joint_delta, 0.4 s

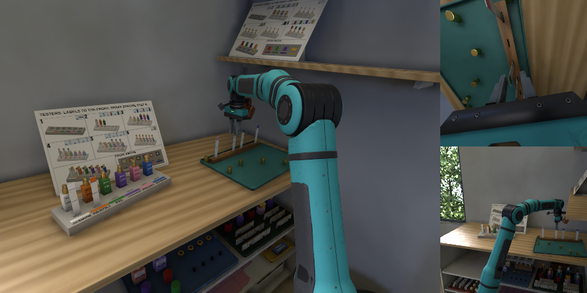R joints 8 22 75 0 83 58, 867 -112 127, -1 0 -100, 91 41 -1, 28. Camera -93 339 488, 86 -34 -38, -35 -94 5

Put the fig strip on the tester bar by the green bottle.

R500499535499460506488
